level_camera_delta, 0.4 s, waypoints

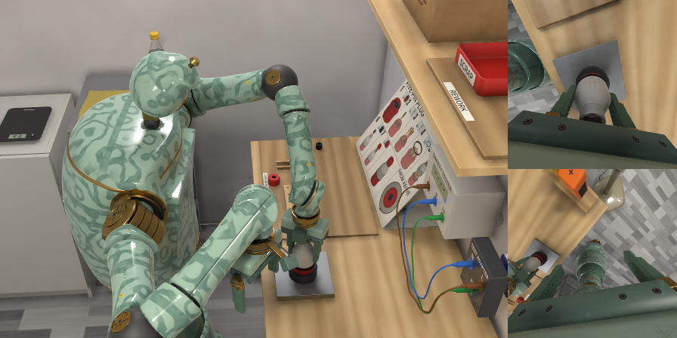R -10 904 757, 0 100 0, -55 0 -84, 110. L 107 1119 1044, 0 100 0, 90 0 -44, 58. Base. Camera 1216, -1 63 78, 100 2 0

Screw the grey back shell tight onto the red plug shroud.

R501500500 L500503499499604501487 B500500500
